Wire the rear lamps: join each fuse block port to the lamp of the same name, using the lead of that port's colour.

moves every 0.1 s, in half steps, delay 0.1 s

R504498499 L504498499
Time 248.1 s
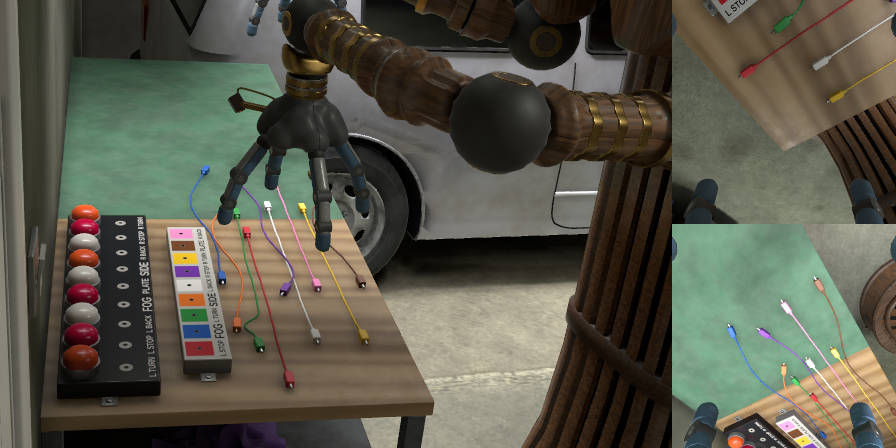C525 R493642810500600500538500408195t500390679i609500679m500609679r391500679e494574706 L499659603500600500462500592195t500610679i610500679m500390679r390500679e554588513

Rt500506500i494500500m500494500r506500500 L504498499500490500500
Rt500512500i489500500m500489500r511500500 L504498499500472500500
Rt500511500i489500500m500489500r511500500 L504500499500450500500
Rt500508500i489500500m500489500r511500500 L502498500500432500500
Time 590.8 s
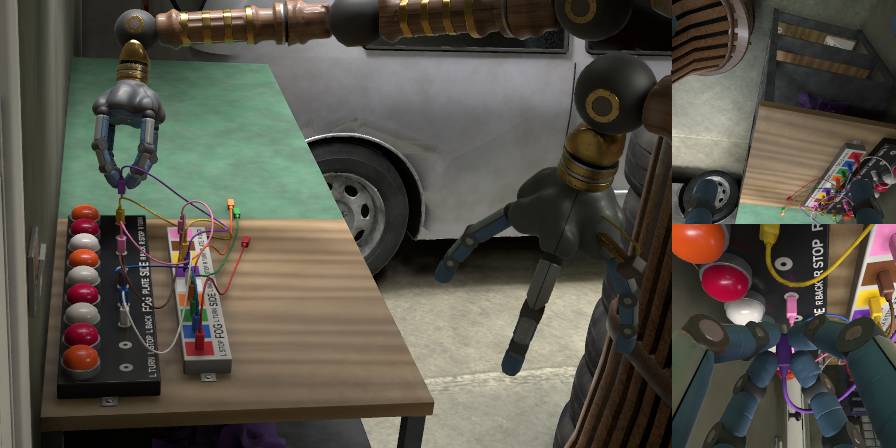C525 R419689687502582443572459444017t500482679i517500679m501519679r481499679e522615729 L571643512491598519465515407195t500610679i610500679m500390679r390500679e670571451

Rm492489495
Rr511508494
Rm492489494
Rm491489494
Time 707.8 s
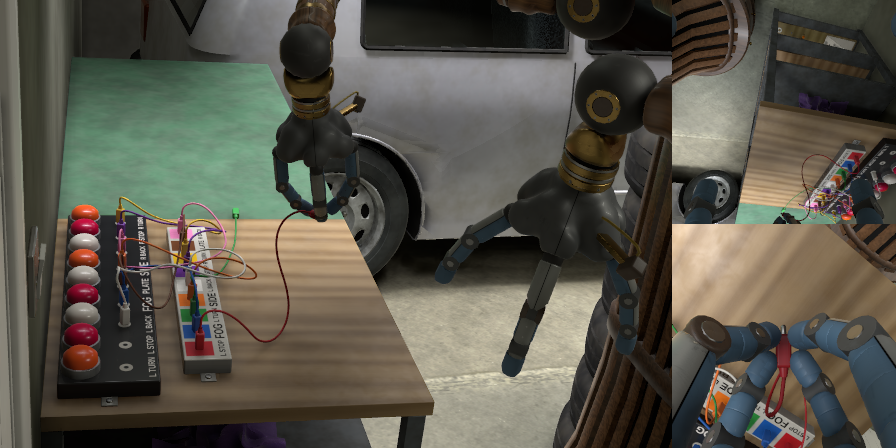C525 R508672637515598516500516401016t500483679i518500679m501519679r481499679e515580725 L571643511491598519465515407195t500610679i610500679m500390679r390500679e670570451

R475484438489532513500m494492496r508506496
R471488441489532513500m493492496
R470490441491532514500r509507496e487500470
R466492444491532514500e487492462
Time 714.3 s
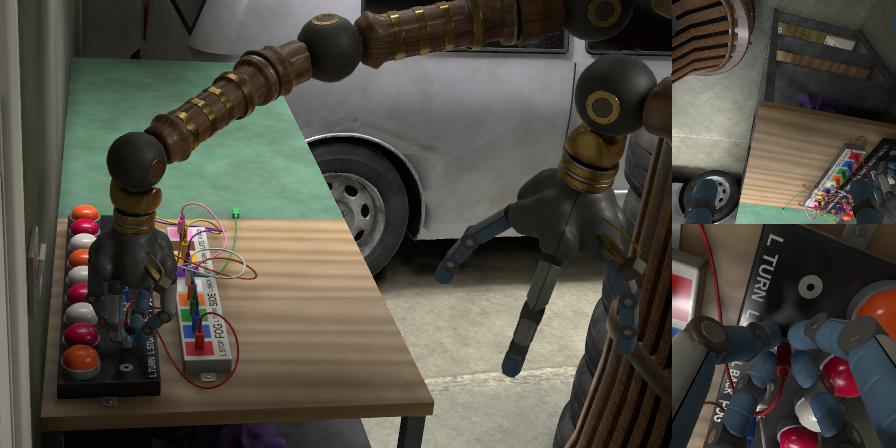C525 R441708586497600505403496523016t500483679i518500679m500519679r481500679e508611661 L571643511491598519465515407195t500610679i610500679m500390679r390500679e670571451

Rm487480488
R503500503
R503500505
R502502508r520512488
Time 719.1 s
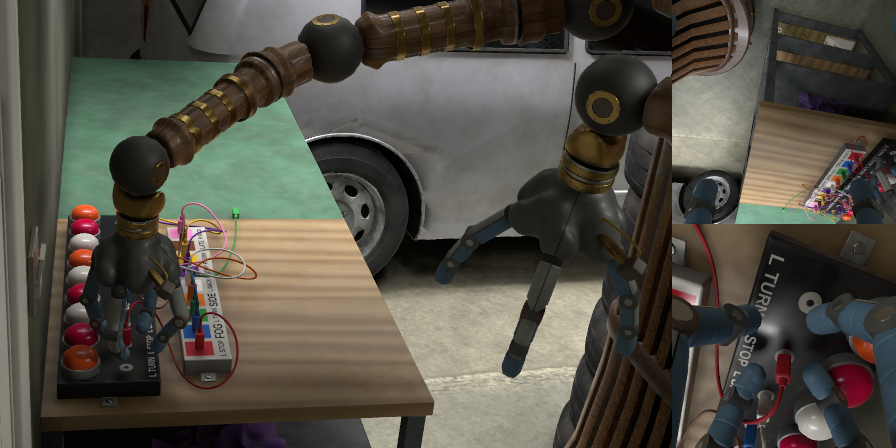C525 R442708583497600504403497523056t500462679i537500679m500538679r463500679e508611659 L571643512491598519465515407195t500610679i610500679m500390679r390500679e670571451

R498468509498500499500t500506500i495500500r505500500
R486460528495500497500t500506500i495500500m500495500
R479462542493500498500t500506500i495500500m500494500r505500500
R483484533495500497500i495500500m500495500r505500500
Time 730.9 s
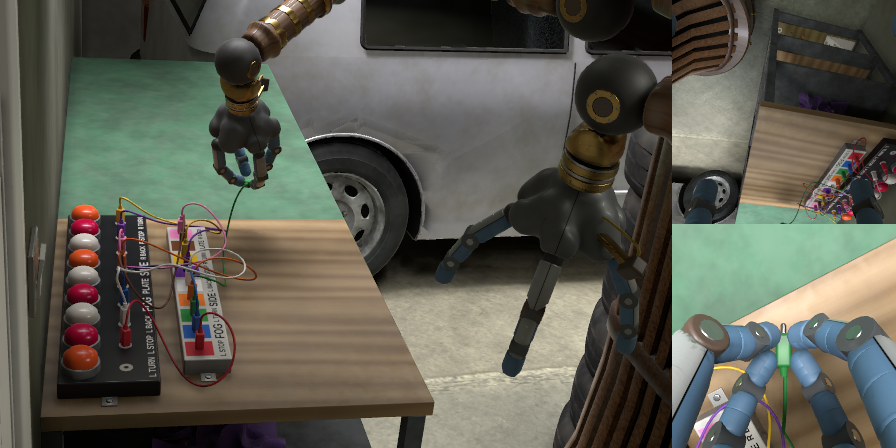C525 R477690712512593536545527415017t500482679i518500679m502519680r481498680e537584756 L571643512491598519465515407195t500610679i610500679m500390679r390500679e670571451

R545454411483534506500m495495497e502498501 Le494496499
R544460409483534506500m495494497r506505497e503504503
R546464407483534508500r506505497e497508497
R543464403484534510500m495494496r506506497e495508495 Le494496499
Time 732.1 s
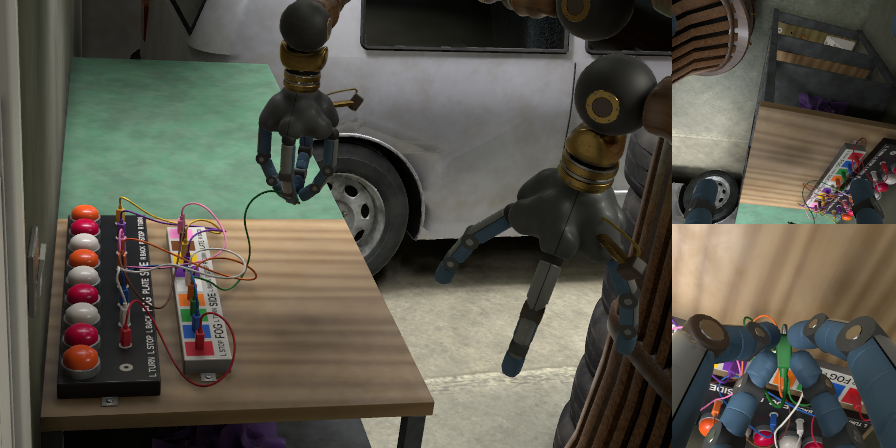C525 R499671646499600500470500405017t500482679i518500679m501519679r481499679e527588744 L571643512491598519465515407195t500610679i610500679m500390679r390500679e670571451

R501490393492534516500r509507495
R495492392494532516500
R485494395494532518500e450506401
R475498397494532518500e452502396
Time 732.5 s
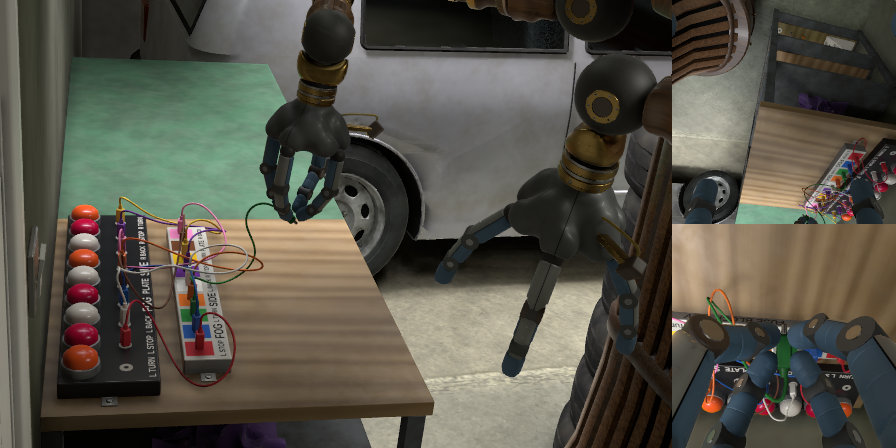C525 R497669622486599497448490415017t500482679i518500679m501519679r481499679e515590725 L571643512491598519465515407195t500610679i610500679m500390679r390500679e670571451

R466502401496532519500m493490495r510508495
R457508405498534519500
R446506410498534519500
R439516416500532518500m492489495e478512384
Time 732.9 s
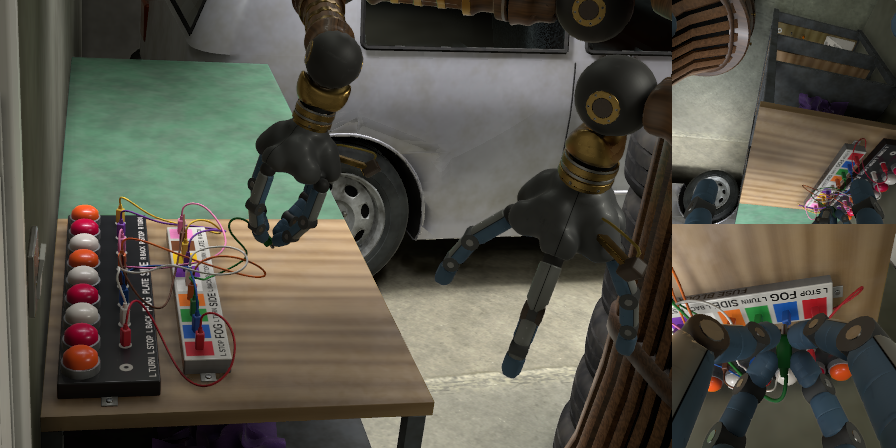C525 R488670600473596502430481431017t500482679i518500679m501519679r481499679e507592700 L571643511491598519465515407195t500610679i610500679m500390679r390500679e670571451

R430522424501532520500e485512386
R425528429501532520500r511508495e491512387
R422536439503532520500m492489494
R419540445505532519500r511509494
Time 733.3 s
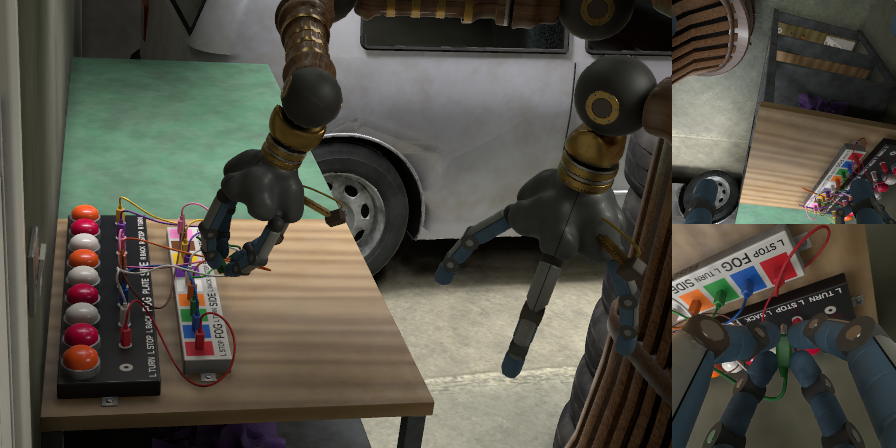C525 R472675583462592511418472450017t500482679i518500679m501519680r481499680e504595675 L571643511491598519465515407195t500610679i610500679m500390679r390500679e670571451

R419552456507532519500m492488494e512534388
R421560461507532519500r512509494e521538380
R429566470509530519500r512509494e530546386
R443572479508528517500m491488493r512509493e537552388
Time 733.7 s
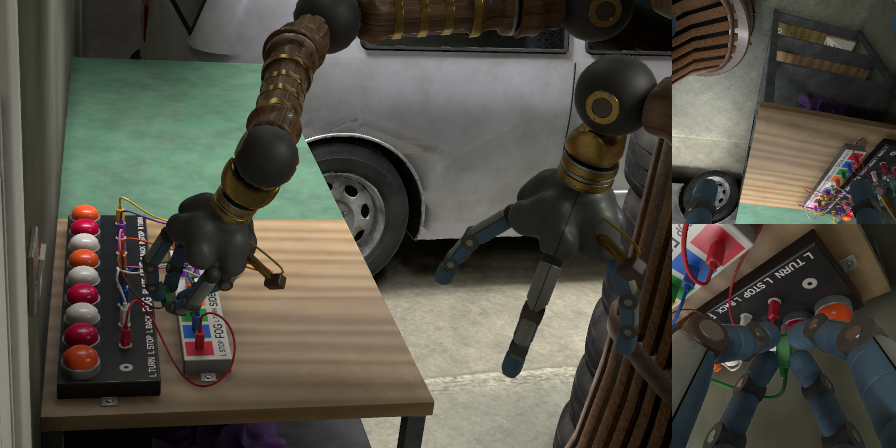C525 R454687573456586527412464470017t500482679i518500679m501519680r481499680e509603650 L571642511491598519465515407195t500610679i610500679m500390679r390500679e670570451

R458572487508528515500e544554393
R472564494510528514500m491487493e553550397
R484554500510526514500r512510493
R493538504507520511500m491487493
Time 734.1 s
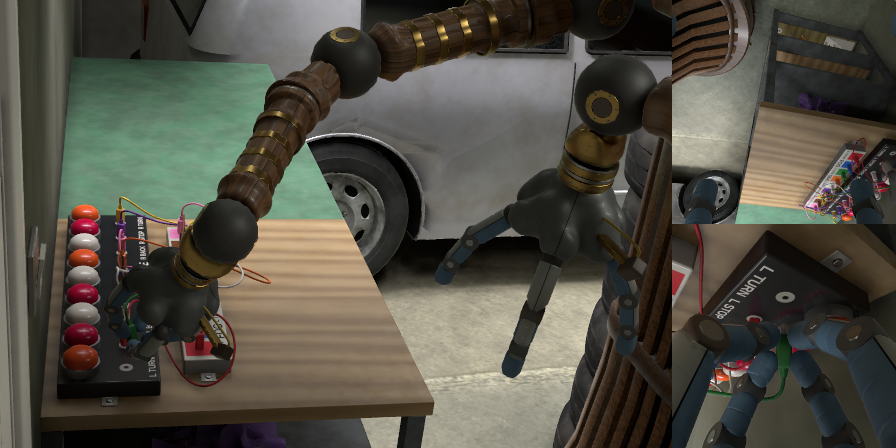C525 R446702570456579543411457487017t500482679i518500679m501519679r481499679e519614628 L571643511491598519465515407195t500610679i610500679m500390679r390500679e670571451

R498522507504512507500r513510493
R499508506
R501502506500500502500
Rm490487492
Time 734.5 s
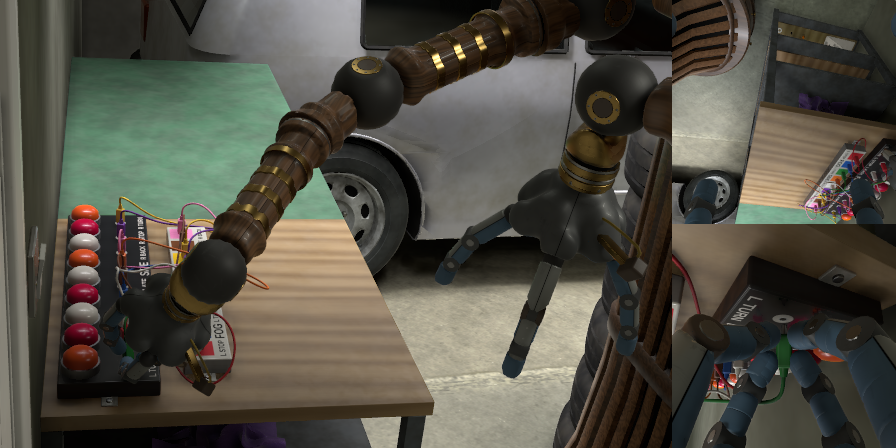C525 R445707570457576549412454493017t500482679i518500679m501519679r481499679e523617622 L571643511491598519465515407195t500610679i610500679m500390679r390500679e670571451

Rr513511492
R503498503m490486492
Rr514511492
R500500508
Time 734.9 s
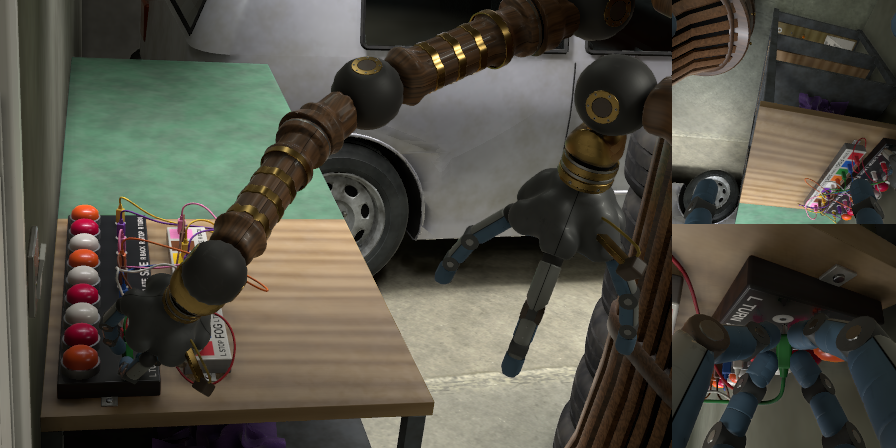C525 R445707570456575549412453493017t500482679i518500679m501519679r481499679e523617622 L571643511491598519465515407195t500610679i610500679m500390679r390500679e670571451

R497502513
R497504513
R498504511
R500504508m489485492r514512492
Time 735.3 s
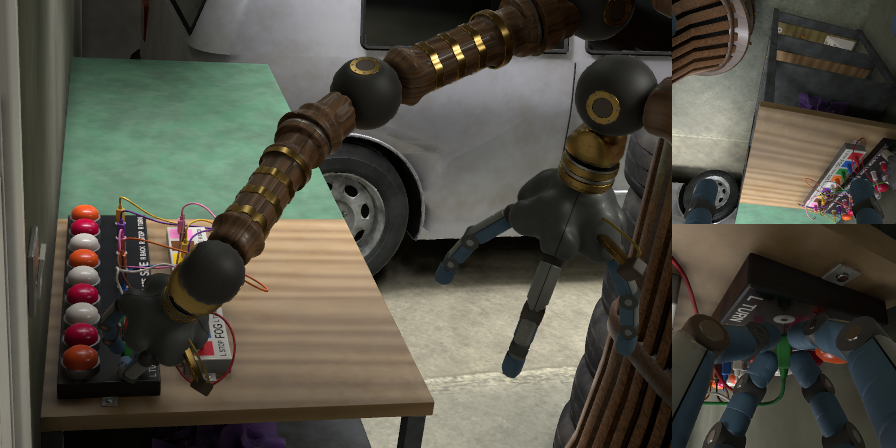C525 R444708572456576549412453493017t500482679i518500679m501519679r481499679e523617623 L571643512491598519465515407195t500610679i610500679m500390679r390500679e670571451

R499504506
R501504504r515512492
R503504503500500498500
R504502501497500497500
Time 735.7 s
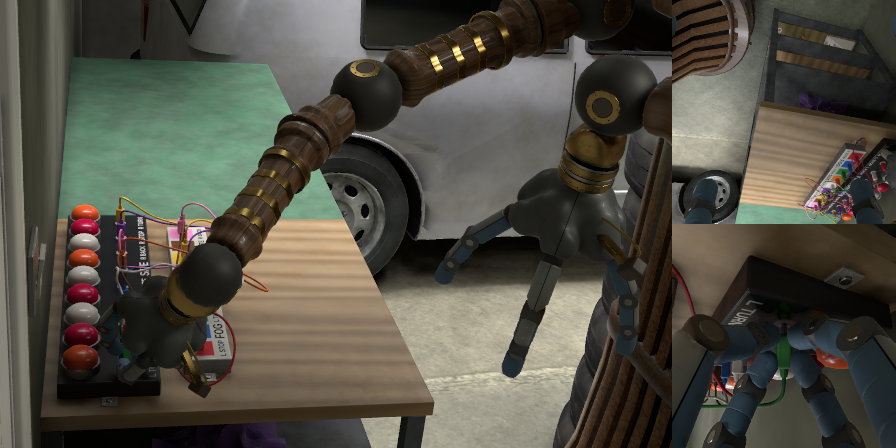C525 R443709572456576549412454493017t500482679i518500679m500519679r481500679e523618623 L571643511491598519465515407195t500610679i610500679m500390679r390500679e670571451

R506502501492500494500m489484491
R508500498487500489500
R509500496482500484500r516511491
R508498498476500479500r517511490
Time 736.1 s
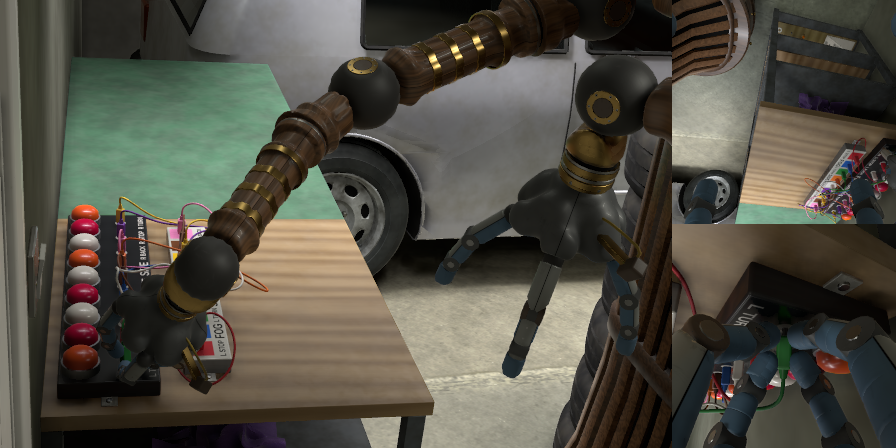C525 R444709572460580545410457495017t500482679i518500679m500520680r480500680e521618626 L571643511491598519465515407195t500610679i610500679m500390679r390500679e670571451

R503494503474500475500m490483490
R499492506471500474500m490482490e476490547
R499492506471500474500r518511490
R499492506471500474500
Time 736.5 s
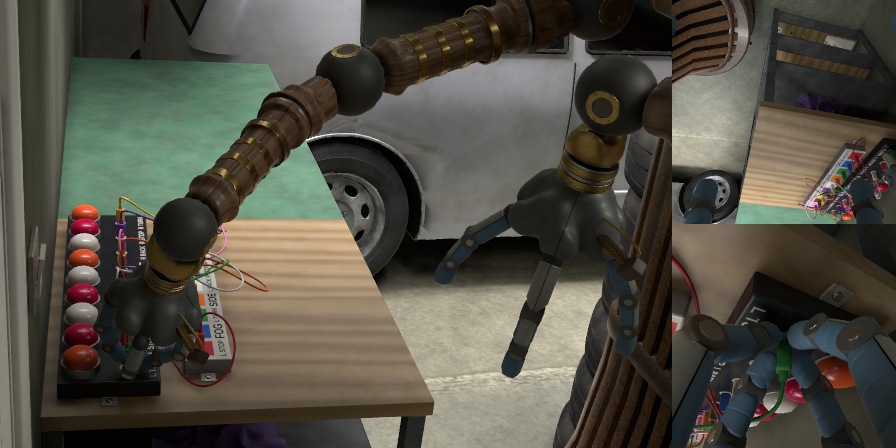C525 R445709571476593527403475502017t500482679i518500679m500519679r481500680e515615639 L571643512491598519465515407195t500610679i610500679m500390679r390500679e670571451

R499494506472500476500
R498494507474500477500r518511489
R499494506479500480500m490481489
R503498503487500489500r519511489
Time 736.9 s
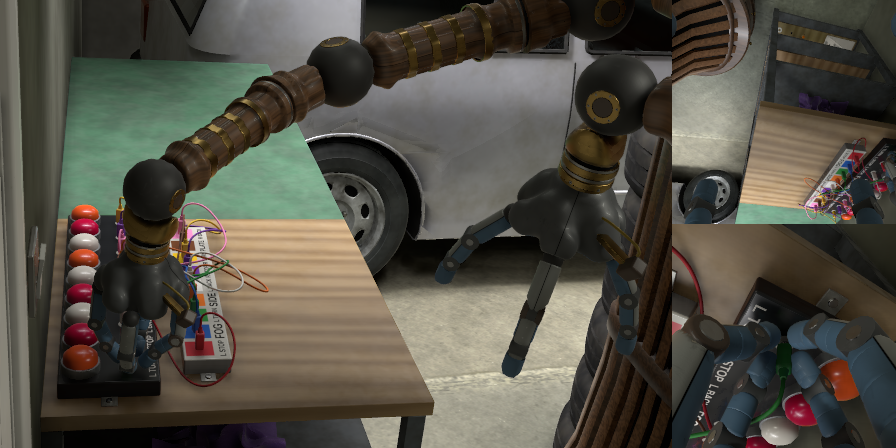C525 R445708571491599510401491505017t500482679i518500679m500519680r481500680e513617646 L571643512491598519465515407195t500610679i610500679m500390679r390500679e670571451

R503498503
Rm490480489r519511489
hold
Rm490480488
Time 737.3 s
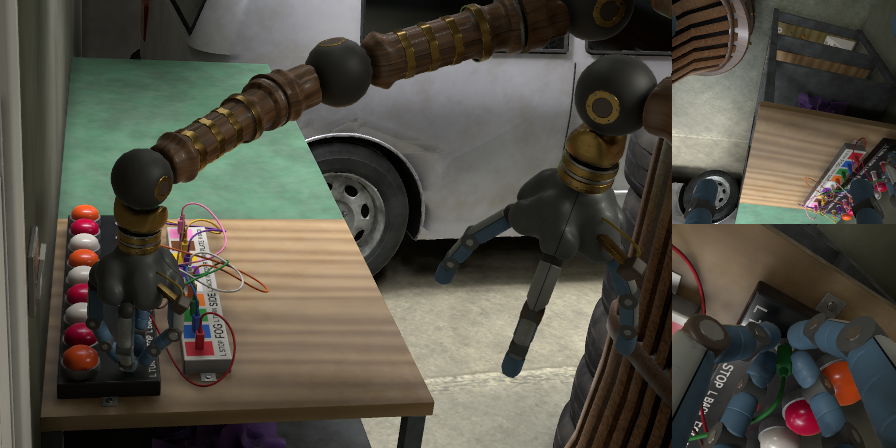C525 R445708571496600504400496506017t500482679i518500679m500519680r481500679e512617648 L571643511491598519465515407195t500610679i610500679m500390679r390500679e670571451

R503500505r520511488
R502500508m490479488
R499500506
R499502504
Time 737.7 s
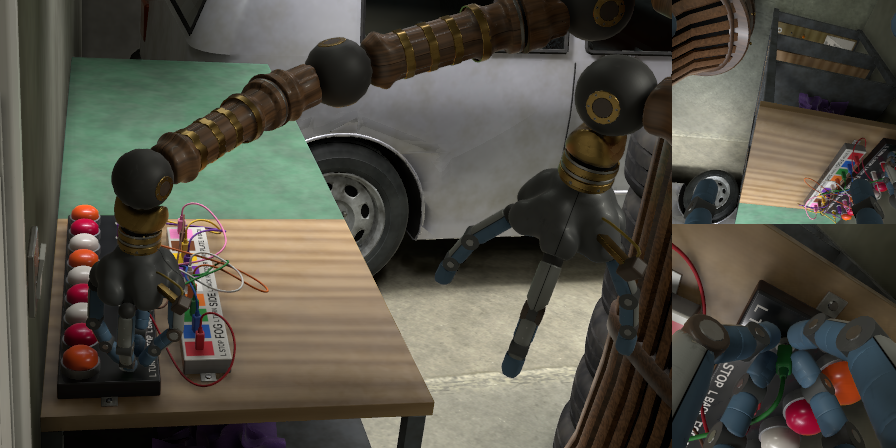C525 R444708571496600504400496506016t500482679i518500679m501519679r482500679e512617648 L571643512491598519465515407195t500610679i610500679m500390679r390500679e670571451

R500502502m489480488
R502504500
Rm488480488r519513488
R505504503
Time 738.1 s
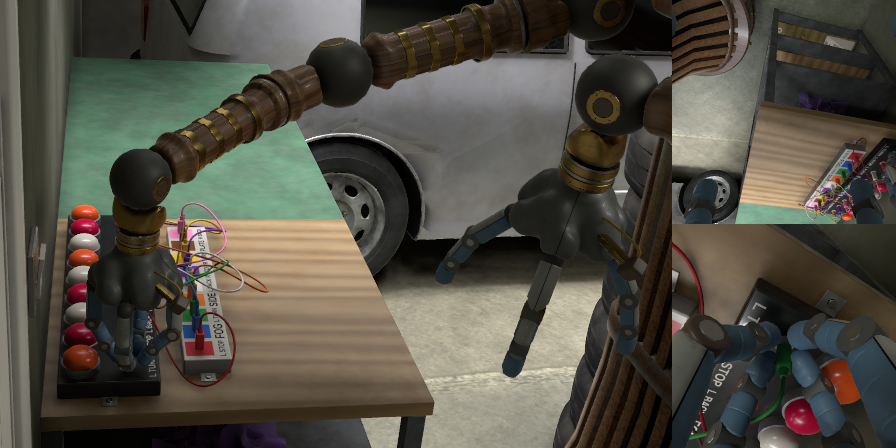C525 R444708571496600504400496506015t500482679i518500679m501518679r482499679e513617647 L571643512491598519465515407195t500610679i610500679m500390679r390500679e670571451

R505506503
R504508501r519514489
R506508501m487481488
hold
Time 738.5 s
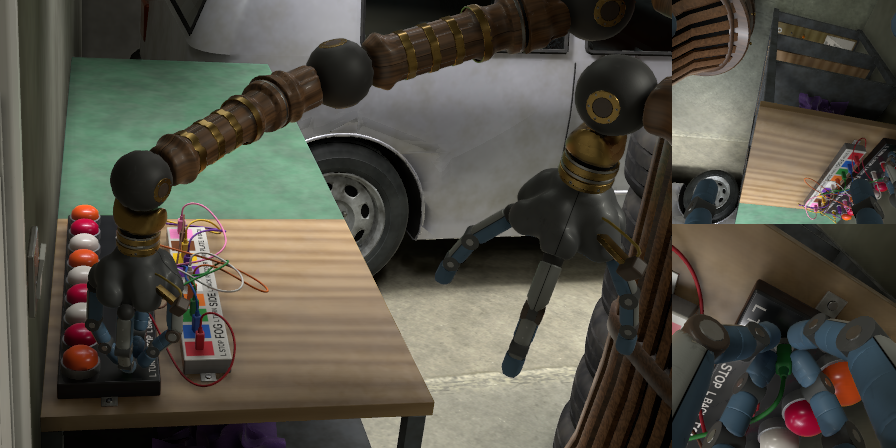C525 R444709571496600504400496506015t500482679i518500679m501518679r482499678e513618647 L571643512491598519465515407195t500610679i610500679m500390679r390500679e670571451

R505508503
R503508503r519515489
R503508503m486481489
R503510503
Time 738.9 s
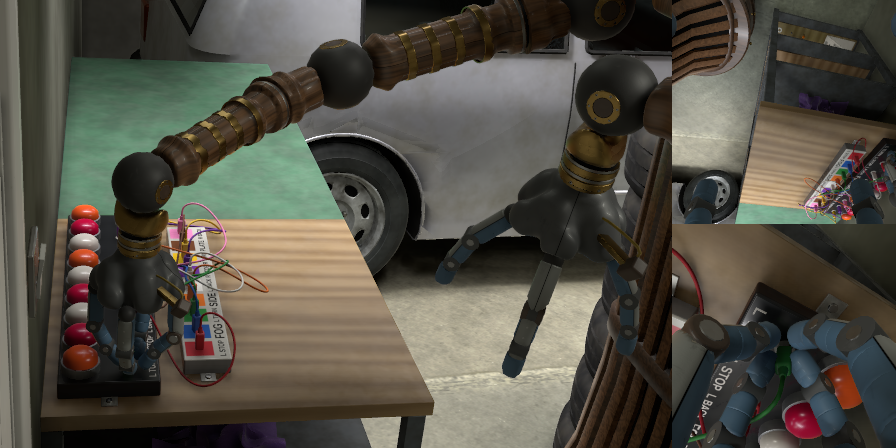C525 R444709571496600505400496506015t500482679i518500679m501517678r482499679e513618647 L571643512491598519465515407195t500610679i610500679m500390679r390500679e670571451

hold
R503512503m486482489r519516489
hold
Rm485482490
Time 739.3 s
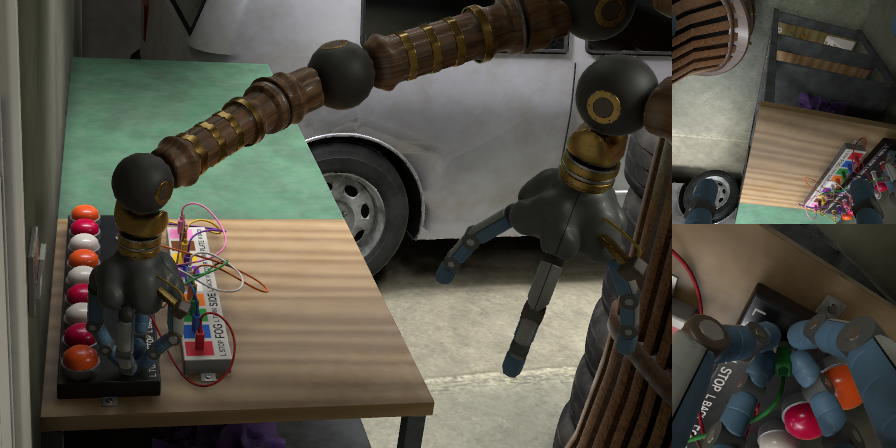C525 R444709571496600505400496506015t500482679i518500679m501517678r482499679e513618647 L571643512491598519465515407195t500610679i610500679m500390679r390500679e670571451

hold
Rr519517489
hold
Rm484482490
Rr519517489
hold
R501512506r519518489
R501514506
R501516506m483483490
Rr520518489
hold
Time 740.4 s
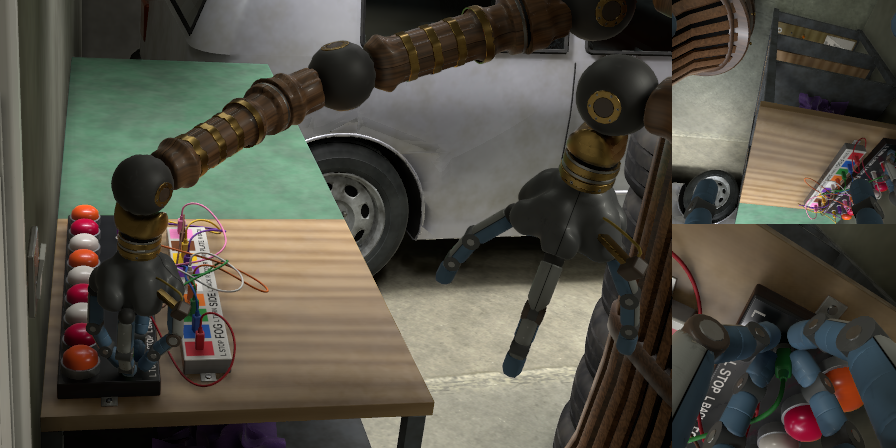C525 R444710571496600504400496506015t500482679i518500679m501517679r482499679e513618646 L571643512491598519465515407195t500610679i610500679m500390679r390500679e670571451

Rr520519488
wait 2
R503508505m482483490
R503504505
R503504503r520519487
R503504503
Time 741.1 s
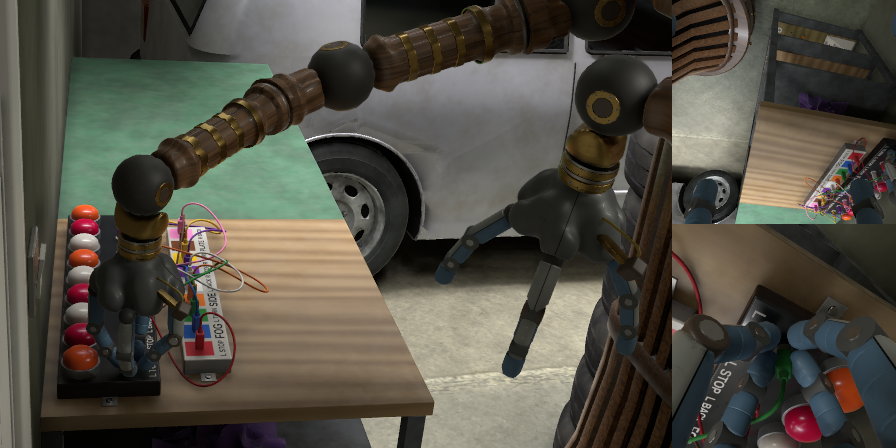C525 R445710571496600504400496506016t500482679i518500679m501518679r482500680e513618647 L571643512491598519465515407195t500610679i610500679m500390679r390500679e670571451

Rm482483489
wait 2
R503504503t500495500i505500500m482487489r516518487
R504504501r515518487
R504504501i504500500m482488489r515518487
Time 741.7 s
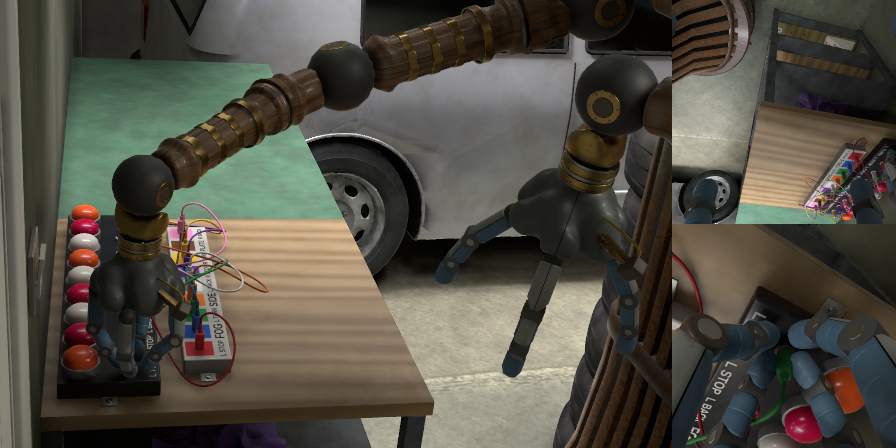C525 R445710570496600504400496506022t500479679i521500679m499521678r480502679e513619646 L571643512491598519465515407195t500610679i610500679m500390679r390500679e670571451

Rt500499500r516516488
Rr516515488
Rm485486491r516514489
hold
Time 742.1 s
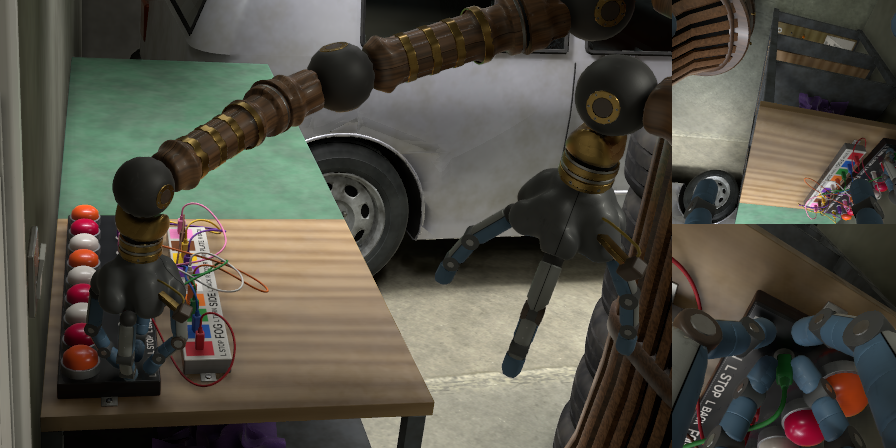C525 R445710570496600504400496506025t500477679i522500679m497522677r478503677e513619646 L571643511491598519465515407195t500610679i610500679m500390679r390500679e670571451

Rm486486492r516513490
Rm487486492
Rm487486493r516512491
R503500505t500496500i504500500m488490494r512512492
R505500503m488491494r511511492
R504500501i504500500m488492494r510510492
R504500501m489492495r510509493
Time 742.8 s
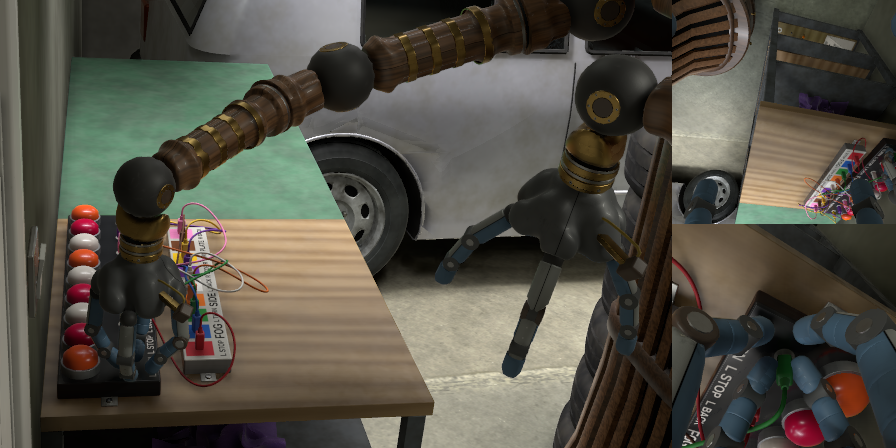C525 R446710570496600504400496506029t500474679i525500679m497523677r477504677e513619646 L571643511491598519465515407195t500610679i610500679m500390679r390500679e670571451

Rm491492495r510508494
Rm492493496r510508495
Rr509507495
Rm493494497r509506495
Rm494494497r508505496
Rm495494498
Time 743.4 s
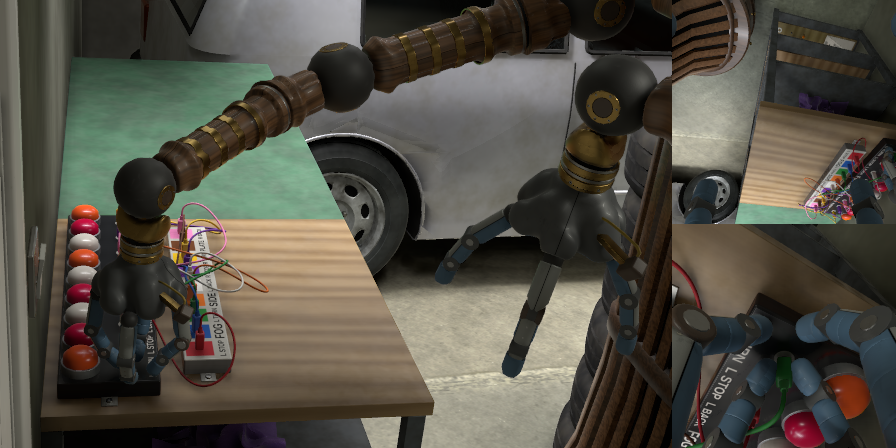C525 R446710569496600504400496506031t500474679i527500679m496524677r476504677e513619646 L571643511491598519465515407195t500610679i610500679m500390679r390500679e670571451

Rm495495498r507504497
Rt500497500i503500500m496499499r504503497
R505500503t500495500i504500500m497501499r501502498
R504500501i504500500m497503499r499502498
R504498501m498503500r498501499
Rm499503500r498500500
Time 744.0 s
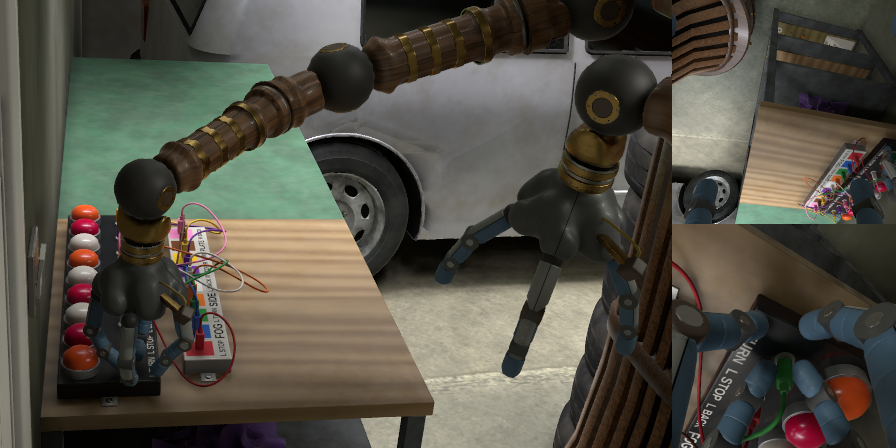C525 R446711569496600504400496506039t500469679i531500679m495528677r474505676e513619646 L571643512491598519465515407195t500610679i610500679m500390679r390500679e670571451

Rm500502501r498499501
Rm501502501r498499501
Rm504502501r497496502
Rm505502501r497496502
hold
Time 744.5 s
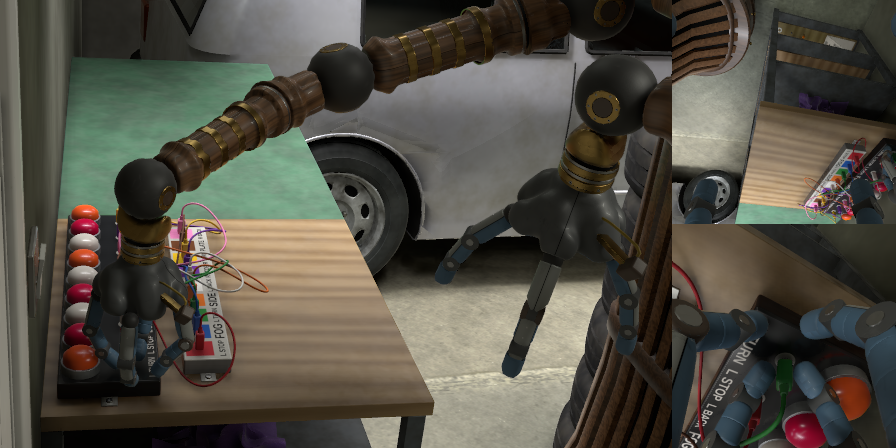C525 R446711569496600504400496506042t500469679i531500679m497530678r471502678e513619646 L571643512491598519465515407195t500610679i610500679m500390679r390500679e670571451

hold
R495480512495500495500t500506500i495500500m500495500r504499500e496486499
R486464520490500492500t500511500i489500500m500489500r510500500
R483460523t500512500i488500500m500488500r512500500
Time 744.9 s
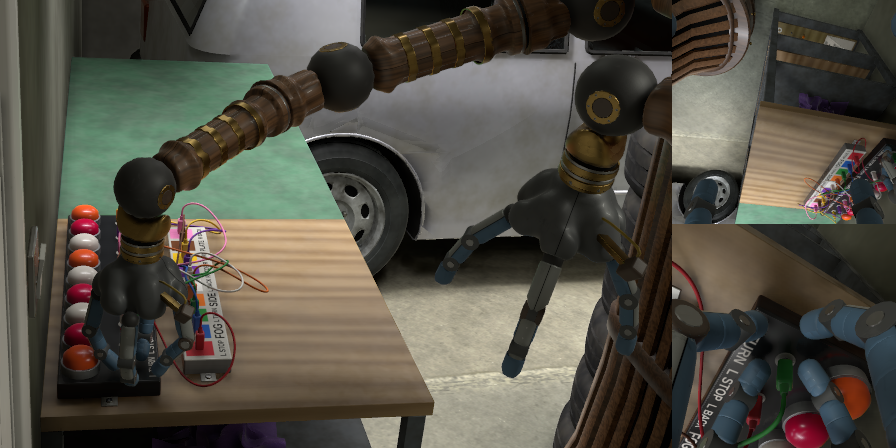C525 R445708570498600502400498506037t500472679i529500679m500529679r471500679e512617649 L571643511491598519465515407195t500610679i610500679m500390679r390500679e670571451

R487472522t500512500i487500500m500488500r512500500
R491482514t500504499i496500499m500496499r504500499
R496490509t500508496i488500494m500488494r512500494
Rt500502500i497500500m500497500r502500500
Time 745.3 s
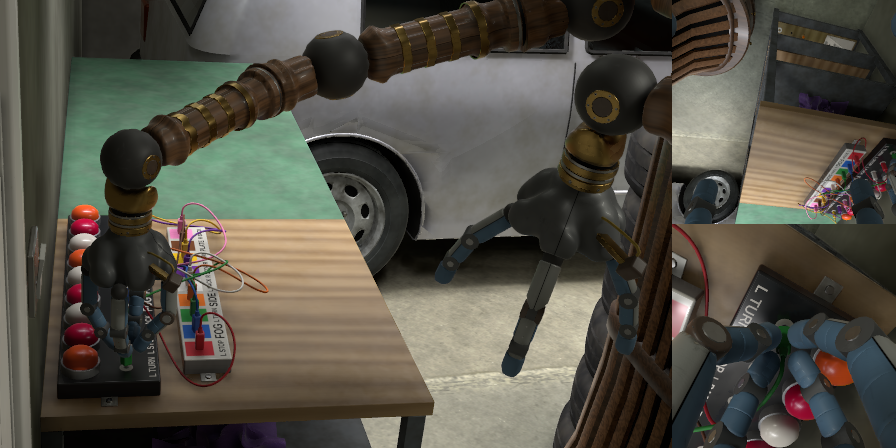C525 R442703573500600500400500506014t500484678i517500679m500517678r483500678e511615651 L571643512491598519465515407195t500610679i610500679m500390679r390500679e670571451

R501498504t500502501i498500501m500498501r502500501
Rt500501502i500500502m500499502r501501502
R503500503t500506497i491500495m500491495r509501495
Rt500514491i479500487m500479487r521501487
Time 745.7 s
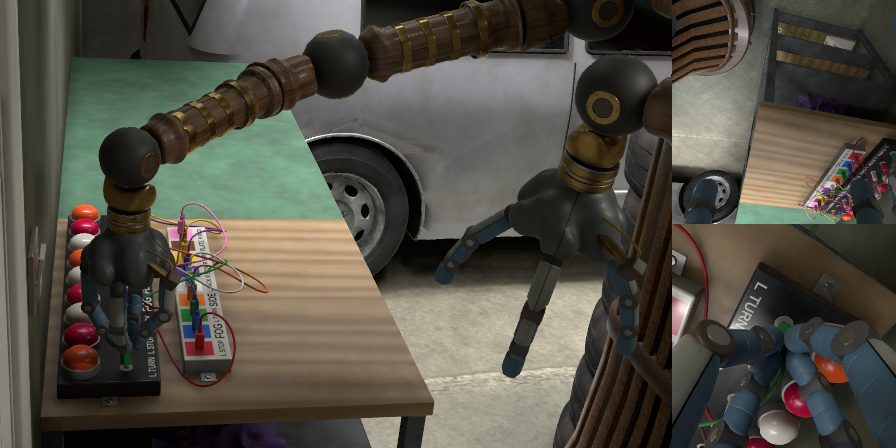C525 R442703574500600500400500506007t500487679i513500679m501514679r486499679e511615651 L571643511491598519465515407195t500610679i610500679m500390679r390500679e670571451

R502502501t500510494i485500491m499485491r515501491
Rt500504499i493500497m499493497r507501497
R505502503t500498502i502500502m499504502r497501502
R505506503t500502499i495500498m499495498r505501498
